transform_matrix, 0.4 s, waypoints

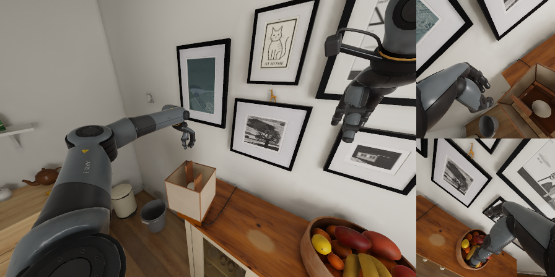R 548 -22 630, 0 0 -100, 100 0 0, 96, tips 17 -13 122, 29 106 123, 6 107 125, -18 107 121. L 625 560 373, -13 0 -99, -99 0 13, 20, tips 17 -28 123, 25 -65 124, 6 -65 124, -13 -40 66. Camera 125 55 739, 74 53 -41, 59 -81 0
right matrix: 0.000 1.000 0.000 0.548 1.000 0.000 0.000 -0.022 0.000 0.000 -1.000 0.630; gripper: 0.096; thumb: 0.017 -0.013 0.122; index: 0.029 0.106 0.123; middle: 0.006 0.107 0.125; ring: -0.018 0.107 0.121
left matrix: -0.002 -0.991 -0.133 0.625 -1.000 0.002 0.000 0.560 0.000 0.133 -0.991 0.373; gripper: 0.020; thumb: 0.017 -0.028 0.123; index: 0.025 -0.065 0.124; middle: 0.006 -0.065 0.124; ring: -0.013 -0.040 0.066

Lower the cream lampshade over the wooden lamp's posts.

right matrix: 0.001 1.000 -0.001 0.548 1.000 -0.001 0.000 -0.023 0.000 -0.001 -1.000 0.630
left matrix: -0.002 -0.991 -0.135 0.613 -1.000 0.001 0.002 0.613 -0.002 0.135 -0.991 0.390; gripper: 0.021; ring: -0.013 -0.041 0.066
